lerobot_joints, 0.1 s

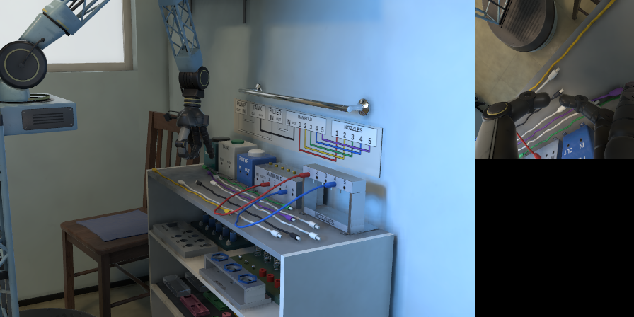R joints 13 41 17 119 148 -34 173, 576 -23 91, -15 -11 -98, 79 58 -18, 14, tips 0 -20 158, 30 124 158, 0 18 160, -30 125 157. Torso joints 540. Camera -273 -1701 491, 52 83 -21, 85 -53 0
{"j1.pos": 13.3, "j2.pos": 41.0, "j3.pos": 16.8, "j4.pos": 119.3, "j5.pos": 148.3, "j6.pos": -34.0, "j7.pos": 172.5, "grip.pos": 9, "thumb_x.pos": 0.0, "thumb_y.pos": -20.0, "thumb_z.pos": 158.1, "index_x.pos": 30.3, "index_y.pos": 123.6, "index_z.pos": 158.0, "middle_x.pos": 0.0, "middle_y.pos": 17.5, "middle_z.pos": 160.0, "ring_x.pos": -30.3, "ring_y.pos": 124.8, "ring_z.pos": 156.8, "t1.pos": 540.3}

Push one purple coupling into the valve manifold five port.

{"j1.pos": 9.0, "j2.pos": 45.3, "j3.pos": 13.0, "j4.pos": 116.4, "j5.pos": 149.6, "j6.pos": -31.4, "j7.pos": 172.4, "grip.pos": 9, "thumb_x.pos": 0.0, "thumb_y.pos": -19.9, "thumb_z.pos": 158.2, "index_x.pos": 30.3, "index_y.pos": 125.1, "index_z.pos": 157.3, "middle_x.pos": 0.0, "middle_y.pos": 17.9, "middle_z.pos": 160.6, "ring_x.pos": -30.3, "ring_y.pos": 123.9, "ring_z.pos": 157.2, "t1.pos": 539.8}
